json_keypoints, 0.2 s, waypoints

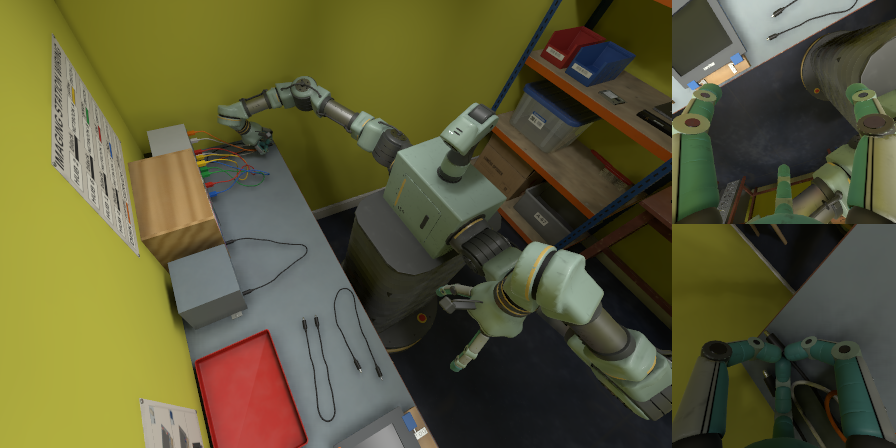R 317 -651 805, -54 -8 -84, 83 12 -54, 6, tips 0 -12 130, 10 4 133, -9 4 132. L 270 335 1125, 0 0 -100, 0 -100 0, 142, tips 0 82 147, 71 -41 147, -71 -41 147. Base. Camera 630 328 1714, -34 -45 -82, -86 49 9
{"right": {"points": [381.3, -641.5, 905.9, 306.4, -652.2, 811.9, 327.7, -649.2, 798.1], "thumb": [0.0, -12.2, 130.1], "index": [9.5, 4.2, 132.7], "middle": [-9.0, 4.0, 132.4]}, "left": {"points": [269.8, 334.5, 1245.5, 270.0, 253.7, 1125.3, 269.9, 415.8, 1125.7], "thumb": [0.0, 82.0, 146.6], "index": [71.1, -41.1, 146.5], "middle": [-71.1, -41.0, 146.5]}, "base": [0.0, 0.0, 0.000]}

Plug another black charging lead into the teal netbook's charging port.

{"right": {"points": [379.8, -642.6, 905.0, 307.1, -653.1, 809.6, 323.7, -650.7, 798.8], "thumb": [0.0, -10.8, 130.3], "index": [4.0, 2.1, 129.4], "middle": [-4.6, 3.0, 129.4]}, "left": {"points": [270.1, 333.9, 1245.6, 270.2, 253.2, 1125.4, 270.2, 415.3, 1125.8]}}
